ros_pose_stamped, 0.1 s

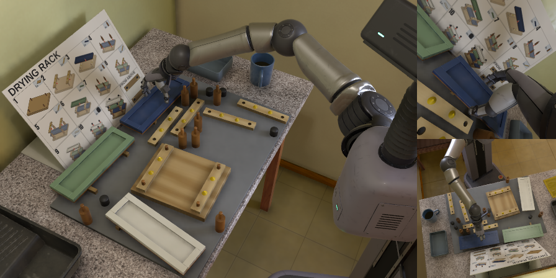R 614 -409 97, -3 2 -100, 91 -41 -4, 60, tips 13 3 104, 20 75 105, 5 75 105, -8 34 55. Base. Camera 345 574 1055, 7 -65 -75, -99 -12 1
pose: {position: {x: 0.6145, y: -0.4089, z: 0.0970}, orientation: {x: -0.839, y: -0.543, z: 0.009, w: 0.016}}
gripper: {position: 0.0600}
thumb: {thumb_x: 0.0129, thumb_y: 0.0028, thumb_z: 0.1045}
index: {index_x: 0.0200, index_y: 0.0754, index_z: 0.1053}
middle: {middle_x: 0.0052, middle_y: 0.0754, middle_z: 0.1053}
ring: {ring_x: -0.0084, ring_y: 0.0338, ring_z: 0.0551}
base: {forward: 0.0000, left: 0.0000, turn_left: 0.000}

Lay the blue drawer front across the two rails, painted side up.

pose: {position: {x: 0.6188, y: -0.4296, z: 0.0667}, orientation: {x: -0.842, y: -0.539, z: 0.007, w: 0.014}}
gripper: {position: 0.0604}
thumb: {thumb_x: 0.0130, thumb_y: 0.0022, thumb_z: 0.1043}
index: {index_x: 0.0199, index_y: 0.0753, index_z: 0.1052}
middle: {middle_x: 0.0051, middle_y: 0.0752, middle_z: 0.1052}
ring: {ring_x: -0.0084, ring_y: 0.0335, ring_z: 0.0544}
